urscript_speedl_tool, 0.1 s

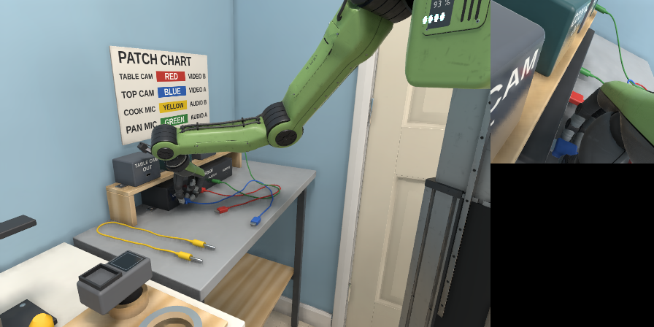R -176 343 783, -13 99 6, 52 2 85, 15, tips 15 30 124, 24 60 125, 6 61 125, -10 43 55. Base. Camera 1174, 0 29 96, 100 1 0

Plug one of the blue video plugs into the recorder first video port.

speedl(in_tool([0.022, 0.000, 0.010, 0.00, 0.00, 0.00]), a=5)
rq_move(255)
set_thumb([0.000, 0.000, 0.000])
set_index([0.000, 0.000, 0.000])
set_middle([0.000, 0.000, 0.000])
set_ring([0.000, 0.000, 0.000])
set_base([0.000, 0.000, 0.00])
